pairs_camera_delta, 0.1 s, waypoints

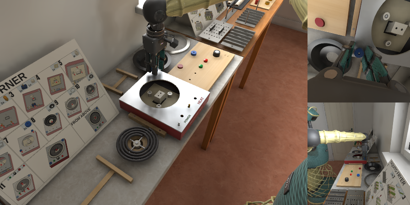R 5 -143 919, 0 68 74, -61 58 -54, 32. Camera 664, 1 -67 -74

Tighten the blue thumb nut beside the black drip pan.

position x=-1 y=+1 z=+0 rotation rx=-0.4 ry=+21.5 rz=+23.6 grip=-17
